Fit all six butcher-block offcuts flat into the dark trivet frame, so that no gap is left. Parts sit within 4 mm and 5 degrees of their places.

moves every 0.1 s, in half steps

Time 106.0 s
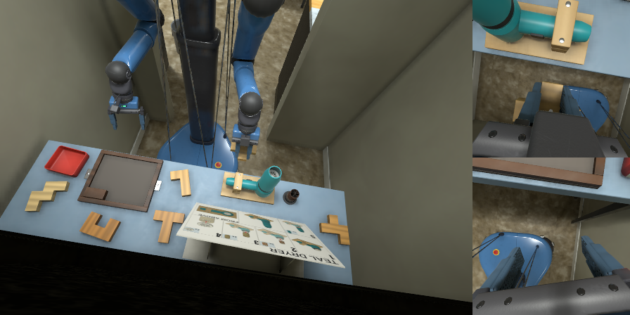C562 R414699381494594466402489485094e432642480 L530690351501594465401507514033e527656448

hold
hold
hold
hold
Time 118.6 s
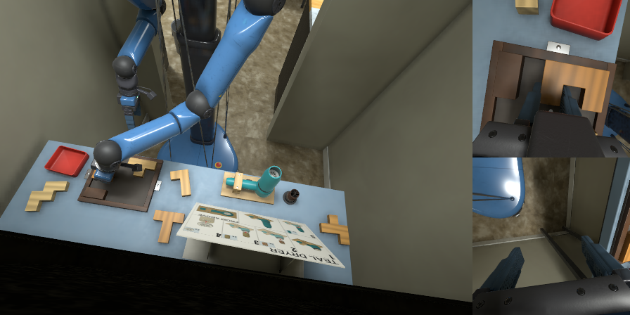C562 R417701391495594467506467406094e433634488 L405700328462592505513500599033e489647376

hold
hold
hold
hold
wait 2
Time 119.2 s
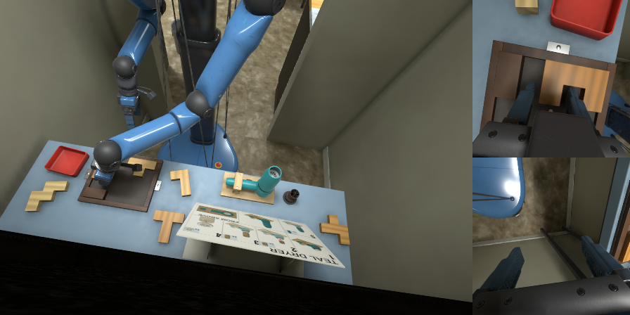C562 R417701391495594467506467406094e433634488 L405700328462592505513500599052e488647376

L500492500
L502482500
L510464501500494498500
L522448499503484496500
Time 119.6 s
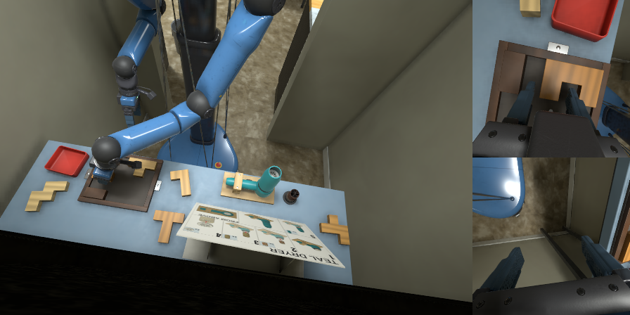C562 R417701391495594467506467406094e433634488 L406694328463593504510500599052e489647376

L546454498507466491500
L570472497508448487500
L580488498508440485500
L582496497508438485500
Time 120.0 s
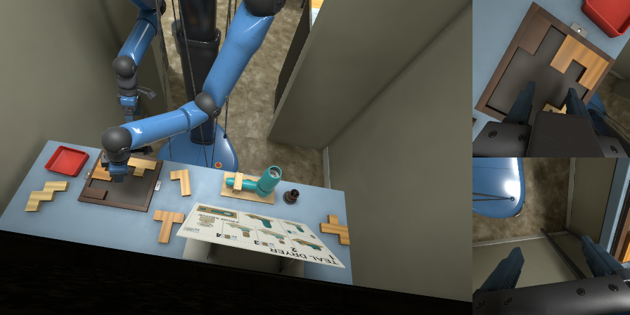C562 R417701391495594467506467406094e433634488 L421688327471596497471495596052e495651380

L582502497506438487500
L582502497505436489500
L583502499501436490500
L583500499499436492500
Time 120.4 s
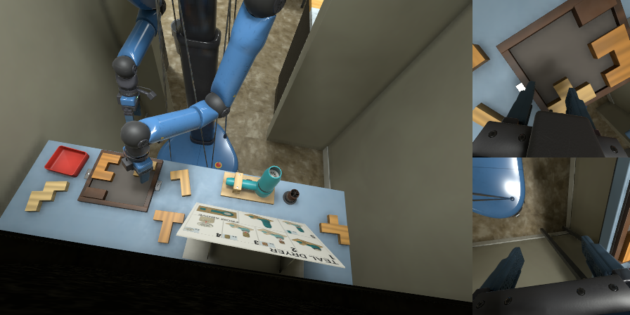C562 R417701391495594467506467406094e433634488 L439688326482598487430497571052e503656385

L582500497499436494500
L582500495497436494500
L580502496495438495500
L580502498494438497500
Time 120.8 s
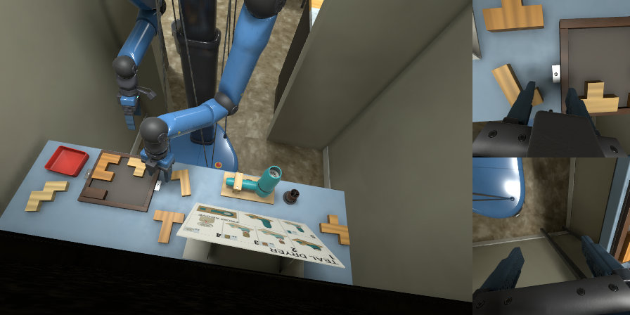C562 R417701391495594467506467406094e433634488 L457688325494598479405500530052e511660391

L580502498492438499500
L578502498490440499500
L568506497490448499500
L552510497490460501500
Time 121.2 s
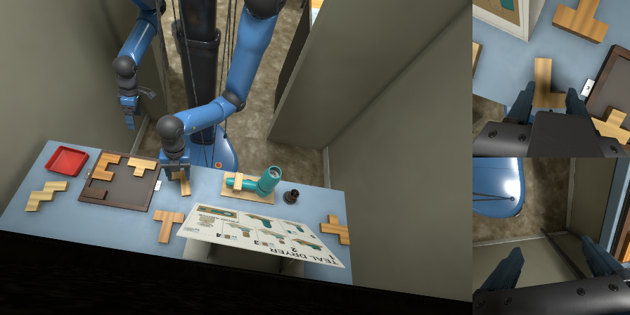C562 R417701391495594467506467406094e433634488 L473690325504596471401501488052e518662398

L530510498494476501500
L514508500498488500500
L504506499
hold
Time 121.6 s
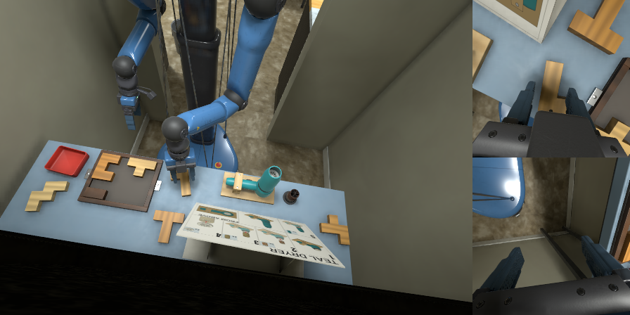C562 R417701391495594467506467406094e433634488 L476691325506595470402500480052e521663400

hold
hold
L498508502
L498518500
L500528500
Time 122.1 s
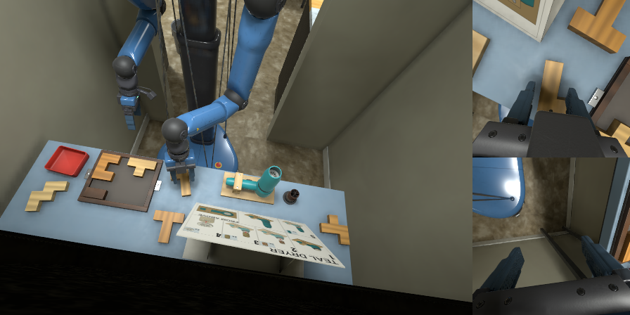C562 R417701391495594467506467406094e433634488 L476694324506595470402500480052e521663400

L500532500
L500530500
L500524502
L500516502
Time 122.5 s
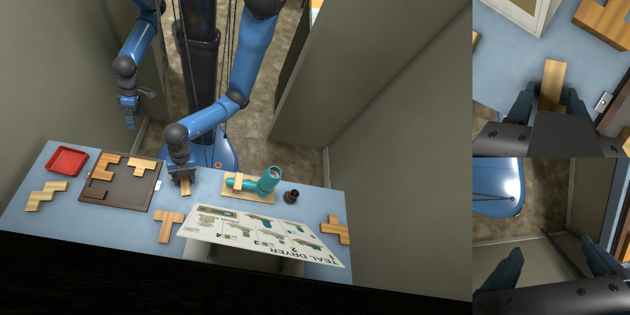C562 R417701391495594467506467406094e433634488 L476700325506595470402500480052e522663402

L500508500
hold
hold
L500500500500500500460
L500500500500500498460
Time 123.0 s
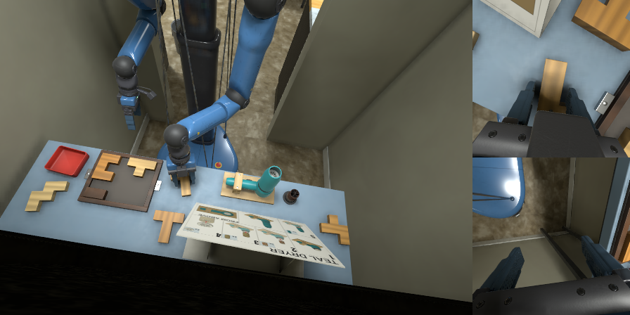C562 R417701391495594467506467406094e433634488 L476701325506595470402500480052e522663402

L500500500500500498460
hold
L500498500500500502463
hold
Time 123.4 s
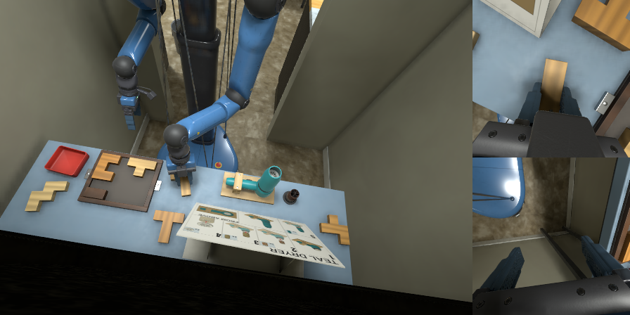C562 R417701391495594467506467406094e433634488 L476701325506595470402500480033e522663402

hold
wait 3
L500492500
L498484500500502500500
L491464495500512500500
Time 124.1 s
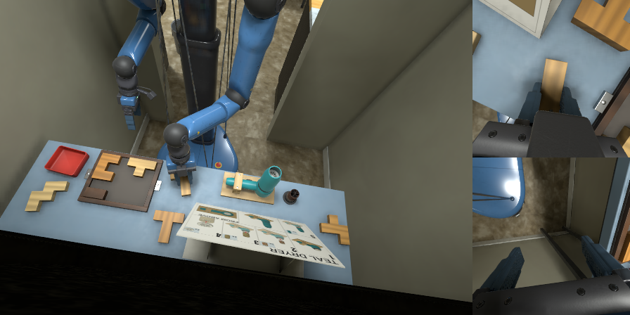C562 R417701391495594467506467406094e433634488 L476699325506595470402500481033e522663402

L479450493500524500500
L462458487500542498500
L447474481500560498500
L440488475500570500500
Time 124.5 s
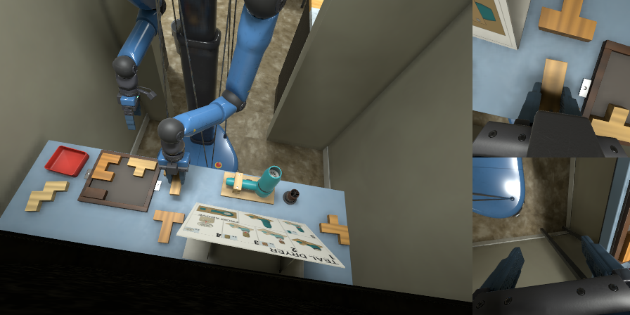C562 R417701391495594467506467406094e433634488 L468691322497595470401501512033e518662397

L440496475500572502500
L439500478500570502500
L439498478500570500500
L439498478500572500500
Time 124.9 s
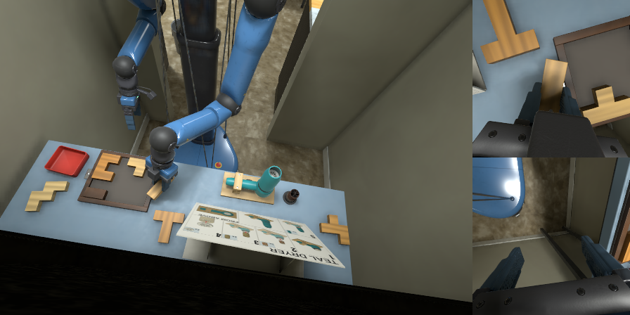C562 R417701391495594467506467406094e433634488 L455690317482595476421500561033e513660390

L441498477500572500500
L440498475498570502500
L439500478498570502500
L441502477500572500500
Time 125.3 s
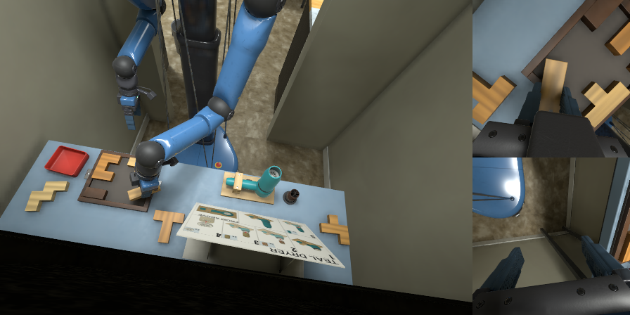C562 R417701391495594467506467406094e433634488 L443690312472595487458500591033e505655380

L443502479500570500500
L449506482500558500500
L460512485498546500500
L477512491498528500500
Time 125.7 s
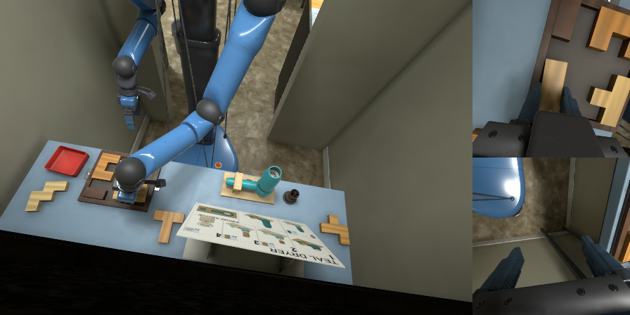C562 R417701391495594467506467406094e433634488 L430692307469595502508500600033e497647369

L492508497500512500500
L498504500
hold
hold
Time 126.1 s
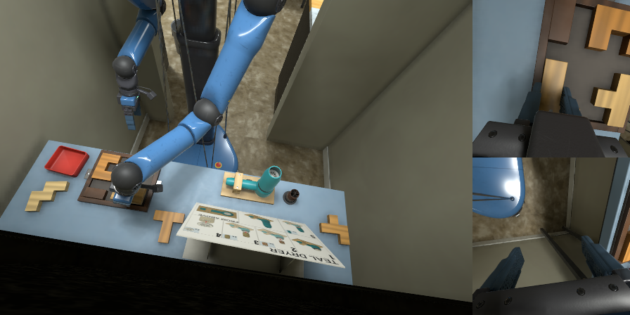C562 R417701391495594467506467406094e433634488 L429694307470595504514500599033e496646368

hold
hold
L502502500
L502508500
L500512502
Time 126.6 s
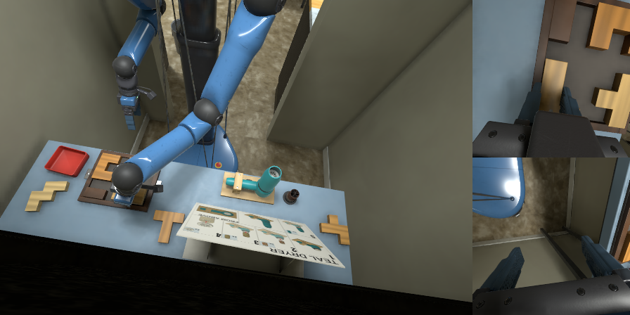C562 R417701391495594467506467406094e433634488 L429695307470595504514500599033e496646368

L500512502
L500514500
L502514498
L501512496
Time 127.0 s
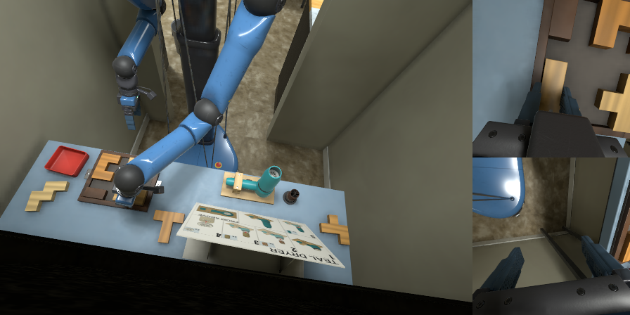C562 R417701391495594467506467406094e433634488 L429698307470595504514500599033e496646368

L501508496
L501504496
L502502500
hold
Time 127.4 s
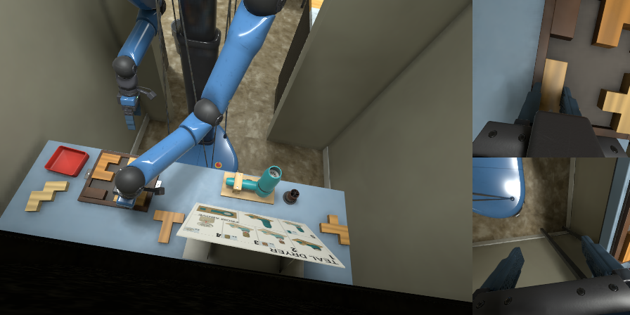C562 R417701391495594467506467406094e433634488 L429699307470595504514500599033e496646367

L500500500
hold
L500500500500500500519
hold
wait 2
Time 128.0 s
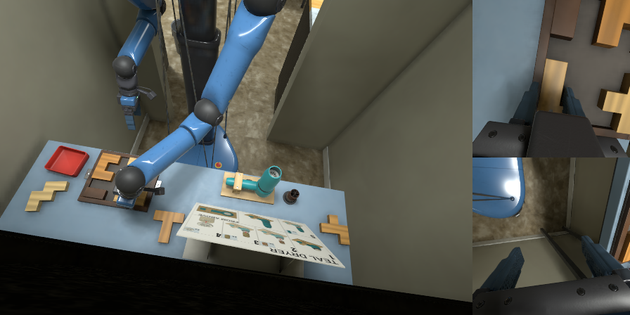C562 R417701391495594467506467406094e433634488 L429699307469595504514500599049e496646367

hold
L500500500
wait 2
L500492500
L502480500
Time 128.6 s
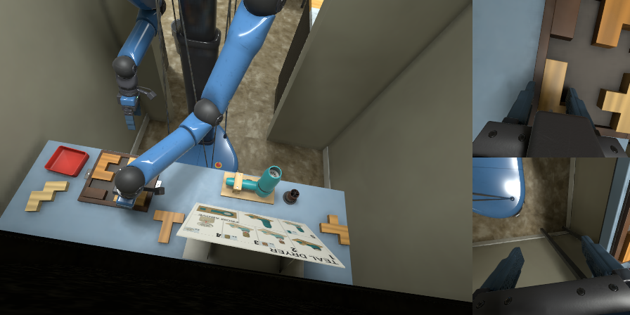C562 R417701391495594467506467406094e433634488 L429698307470595504514500599052e496646367

L508458501500498500500
L520436499500492500500
L548426498498482498500
L574426498494472499500
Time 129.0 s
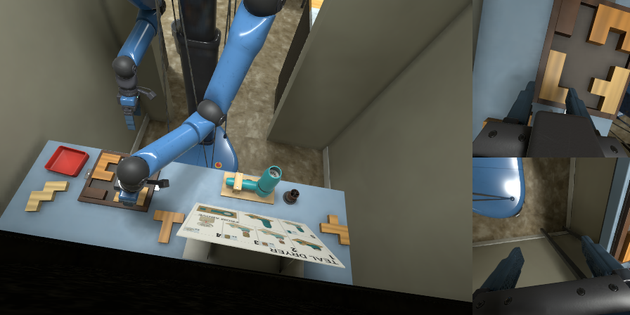C562 R417701391495594467506467406094e433634488 L437684306470595499504502600052e499648369

L589432501492466503500
L596438498489464506500
L598440497487462508500
L596440498485462510500
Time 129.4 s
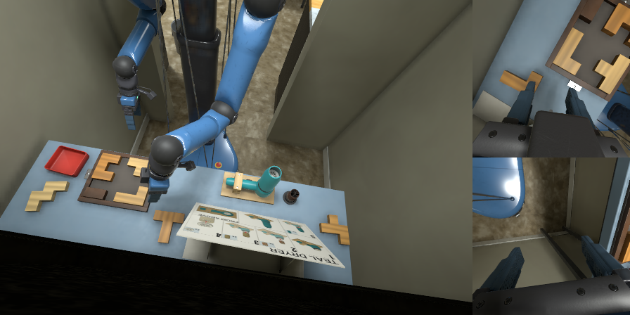C562 R417701391495594467506467406094e433634488 L458670306467593482476510597052e509655376

L598442497485462508500
L600446497487462508500
L602450497489460507500
L606458494491458507500
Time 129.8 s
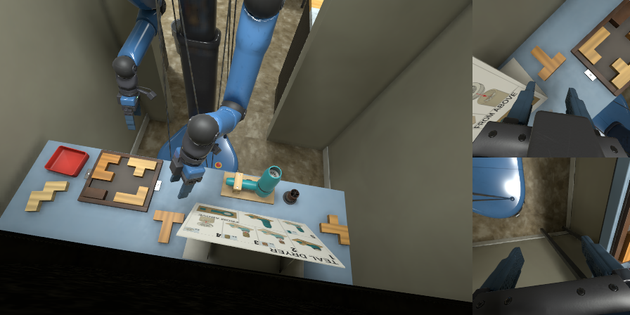C562 R417701391495594467506467406094e433634488 L480659305470588464448517584052e518659382

L608466492491458505500
L610474494493458505500
L612482493495458505500
L612488491495456507500
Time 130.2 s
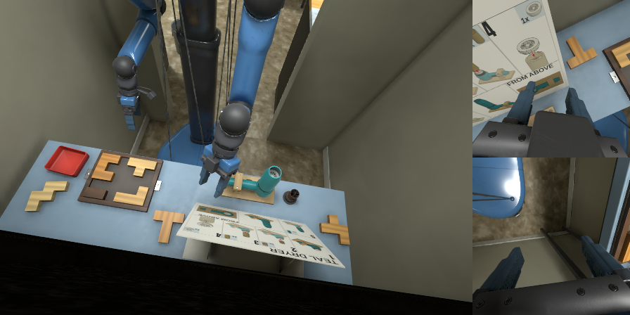C562 R417701391495594467506467406094e433634488 L504653303479585451424518562052e525661387

L614490489495456507500
L614492491495458507500
L612494491495460507500
L612494491497460508500
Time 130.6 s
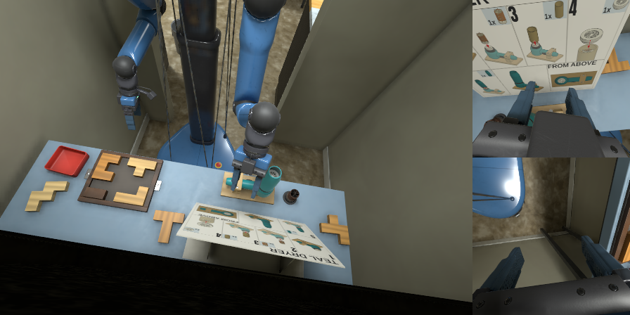C562 R417701391495594467506467406094e433634488 L528652302491582443407514535052e530662390

L614492491497460510500
L614492491497462510500
L614494491501470506500
L614494489502480502500
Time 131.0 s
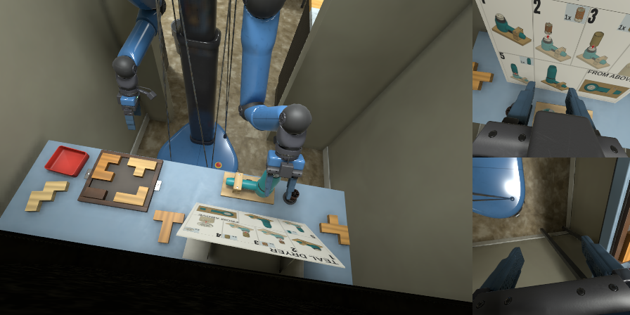C562 R417701391495594466506467406094e433634488 L553650300500581442401508511052e536661387

L615500487506490499500
L615508483510496497500
L612520479512498498500
L608532476512500500500
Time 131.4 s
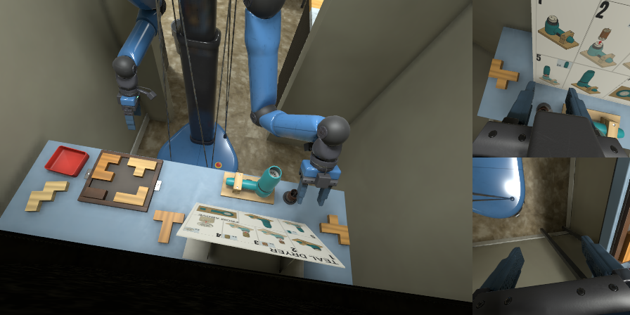C562 R417701391495594467506467406094e433634488 L578653295502585448401507509052e546657379

L601544471512500502500
L594556466515500504500
L590562462515500504500
L586566461513500504500
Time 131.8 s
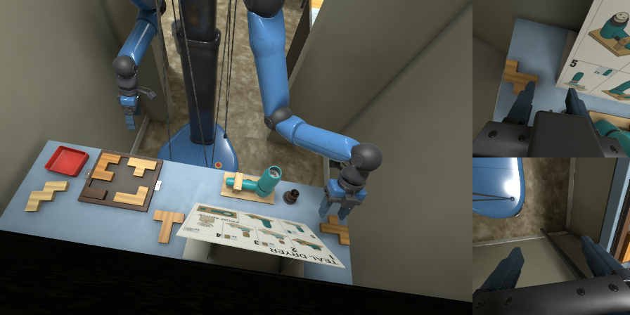C562 R417701391495594466506467406094e433634488 L599666288498590457400502509052e557650371

L583570459508500503500
L583570459504500501500
L584568461502500502500
L580566463502500500500
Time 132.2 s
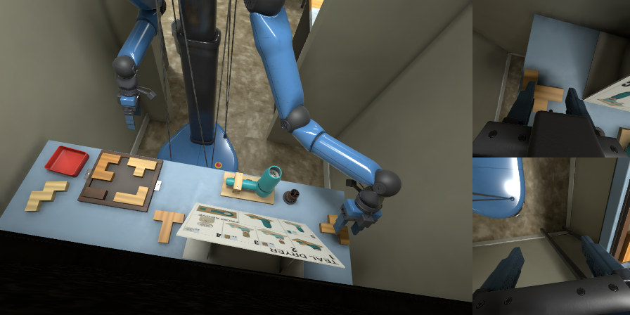C562 R417701391495594466506467406094e433634488 L618681279495592461400499510052e568641364

L566560467
L549550475
L526534484
L507518493
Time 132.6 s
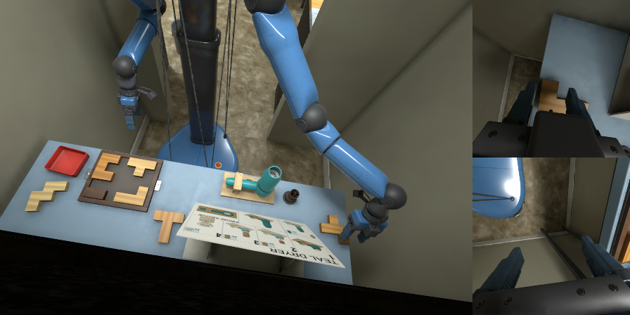C562 R417701391495594467506467406094e433634488 L627691275496592461400500510052e576630357

hold
hold
hold
hold
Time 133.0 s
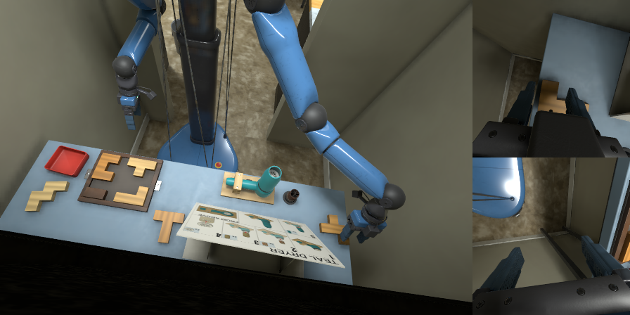C562 R417701391495594467506467406094e433634488 L627691275496592461400500510052e576630357

L500512498
L500522498500498500500
L500528500
L500532500
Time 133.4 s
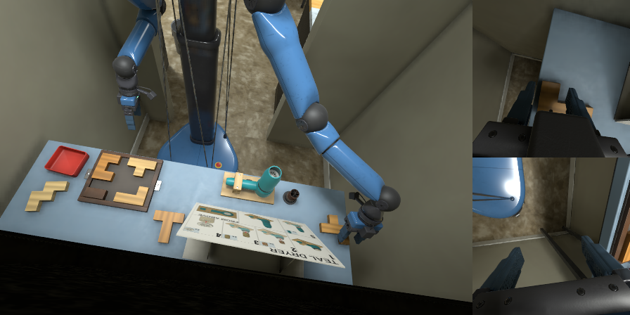C562 R417701391495594467506467406094e433634488 L627695274497592461400500509052e577629357

L500530500
L500524500
L498518500
L500510500
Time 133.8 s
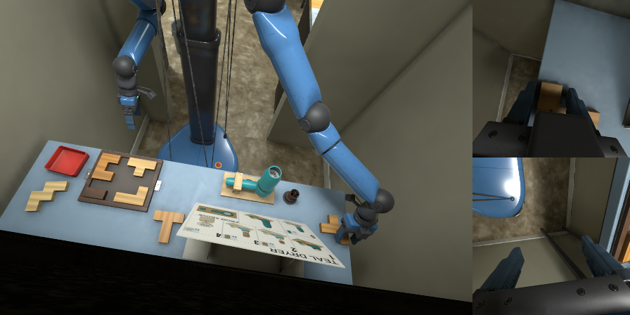C562 R417701391495594467506467406094e433634488 L627701275497592461400500509052e578627355

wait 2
L500500500500500500460
L500500500500500500460
L500498500500500500460
hold
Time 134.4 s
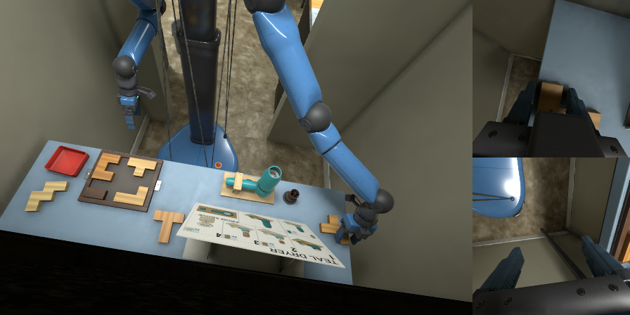C562 R417701391495594467506467406094e433634488 L627701274497592461400500509045e578627355

L498500500500500500460
L500500500500500500466
hold
L500500500
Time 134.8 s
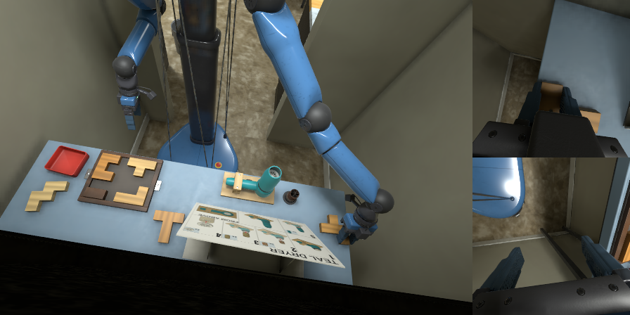C562 R417701391495594467506467406094e433634488 L627701274497592461400500509033e578626355

hold
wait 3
L500492500
L498478500
L496454501
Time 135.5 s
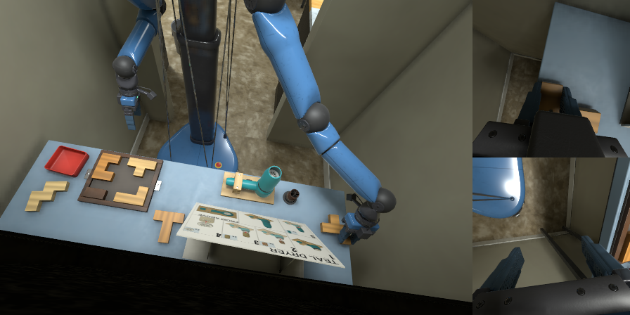C562 R417701391495594467506467406094e433634488 L627699274497592461400500509033e577628356

L491430505
L479408511
L470398514
L464394517498502500500
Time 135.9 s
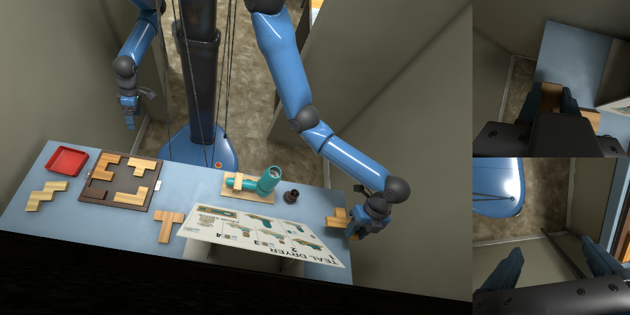C562 R417701391495594467506467406094e433634488 L623681276497592461400501509033e573635360

L460394519498502498500
L458394520496500497500
L458396520491500495500
L454398518487502494500
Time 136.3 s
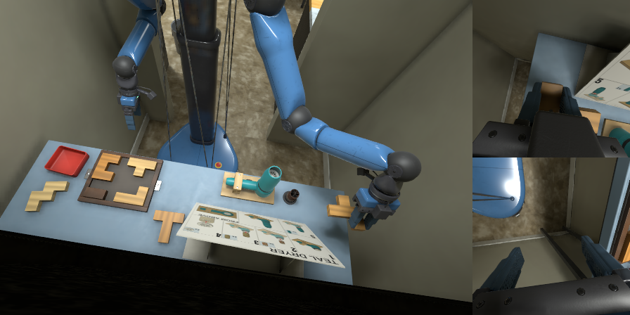C562 R417701391495594467506467406094e433634488 L613655281501590456401505509033e569639362

L448402519485502492500
L434412521483500492500
L422426520483500492500
L408446520483502494500
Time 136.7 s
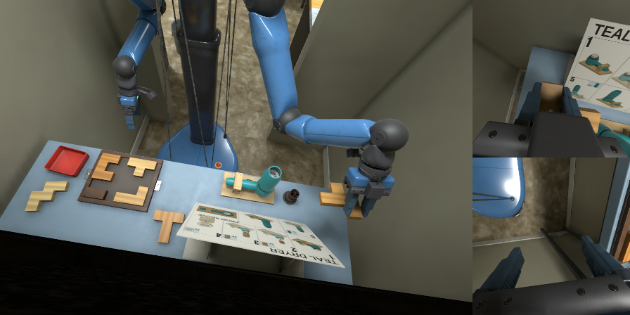C562 R417701391495594467506467406094e433634488 L598637286506583444401513508033e563644364

L398464519484502498500
L389484516486502500500
L387496517490502501500
L387504517490502503500
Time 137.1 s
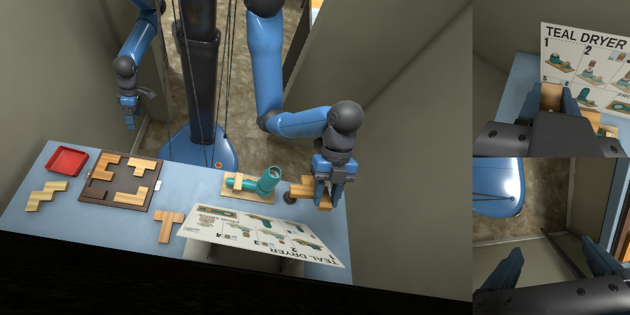C562 R417701391495594467506467406094e433634488 L574634290506577437401514508033e551651370

L385506515493504505500
L387508515493504507500
L387508517495504509500
L387508517497502508500
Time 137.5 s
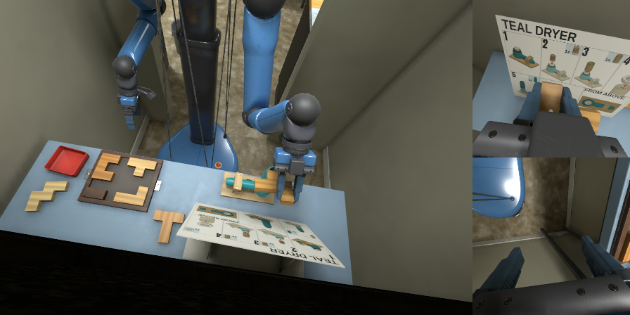C562 R417701391495594467506467406094e433634488 L549636294501574433401510509033e539657377

L387506517497502508500
L389508516497504510500
L389512516499504510500
L389518518501504510500
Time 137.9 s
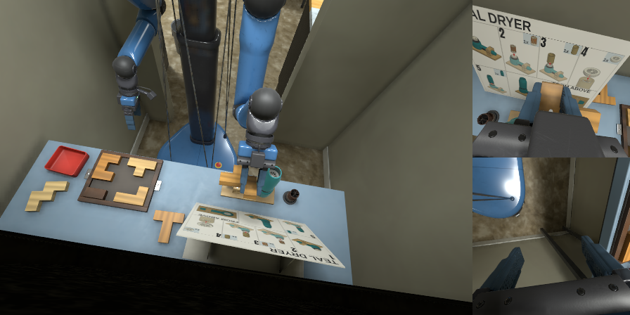C562 R417701391495594467506467406094e433634488 L528638297496573432401504510033e530660384

L392522520503502510500
L394528522505502509500
L396536522509504507500
L398542523511504507500
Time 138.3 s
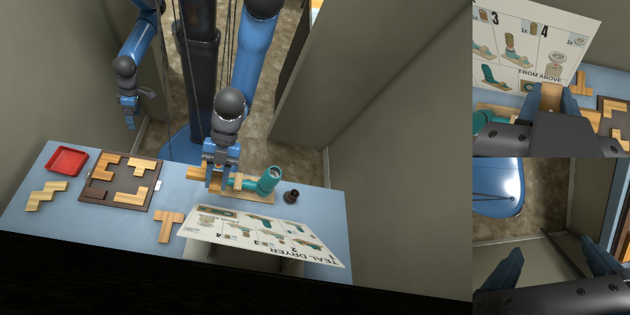C562 R417701391495594467506467406094e433634488 L501645303490576436401497512033e523661389

L400548525513502504500
L402552525516502502500
L404554525518502500500
L407554526518502500500
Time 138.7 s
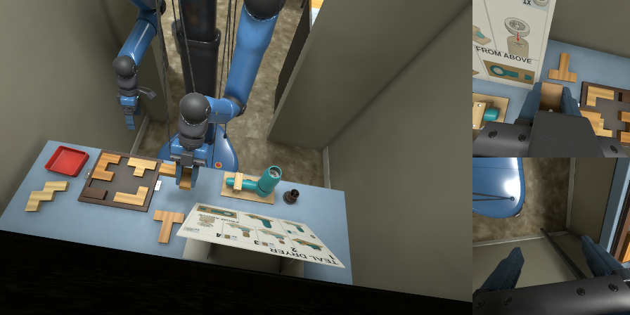C562 R417701391495594467506467406094e433634488 L482656308489582444401495513033e518661392

L407554526518502498500
L407554526517502494500
L405556527517502494500
L405554527513500494500
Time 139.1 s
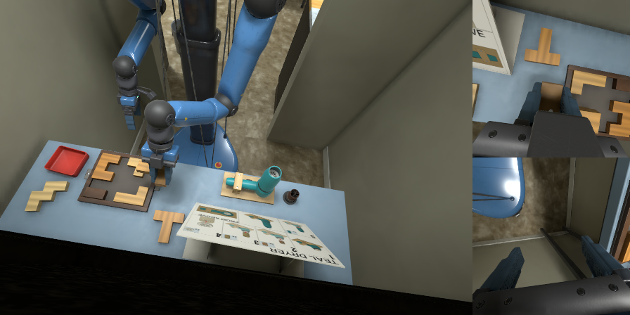C562 R417701391495594467506467406094e433634488 L459670314493590457401498513033e511660390

L405554527509500495500
L407554526508502497500
L407554526
L406554524502502500500
